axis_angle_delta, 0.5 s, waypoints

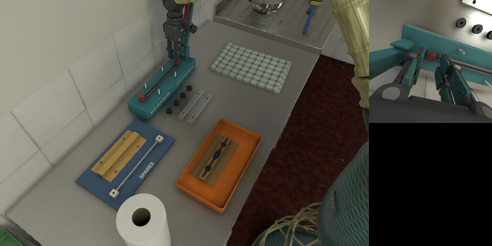R 772 -545 118, -1 0 -100, 31 95 0, 32. Base. Camera 520 365 832, 15 -60 -78, -97 -23 -1

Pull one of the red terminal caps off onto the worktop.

position: 0.0 0.1 -3.0; rotation: -0.72 -0.60 -0.36 0.2
base: 0.0 0.0 0.0
